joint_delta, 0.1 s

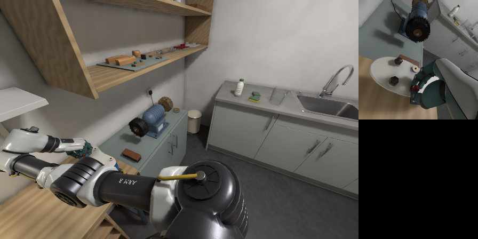R joints 67 -7 25 -38 -107 111, 612 -263 1025, -1 -1 -100, -34 -94 1, 9, tips 15 34 124, 24 58 125, 6 59 125, -10 43 56, -22 42 51. Torso joints 417. Base. Camera 32 -83 1535, 31 -74 -60, -92 -39 1

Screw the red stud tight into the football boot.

R491499518495498485499t500499500i499501500m500501500r499500500l501499501 B500500500
